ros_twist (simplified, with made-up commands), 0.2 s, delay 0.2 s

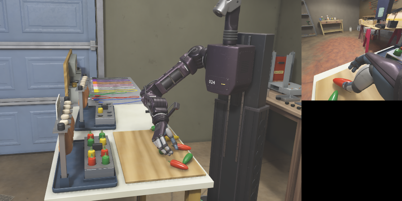R 518 98 76, -17 64 -75, 97 25 -1, 35, tips 13 15 105, 20 63 106, 5 63 106, -8 33 56, -18 33 50. Base. Camera 1250 766 535, -65 -71 -27, -74 67 2

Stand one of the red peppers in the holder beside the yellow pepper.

twist: {linear: {x: -0.002, y: -0.001, z: 0.002}, angular: {x: 0.00, y: 0.00, z: 0.00}}
gripper: {position: 0.035}
thumb: {thumb_x: 0.000, thumb_y: 0.000, thumb_z: 0.000}
index: {index_x: 0.000, index_y: 0.000, index_z: 0.000}
middle: {middle_x: 0.000, middle_y: 0.000, middle_z: 0.000}
ring: {ring_x: 0.000, ring_y: 0.000, ring_z: 0.000}
little: {little_x: 0.000, little_y: 0.000, little_z: 0.000}
cmd_vel: {linear: {x: 0.000, y: 0.000}, angular: {z: 0.00}}
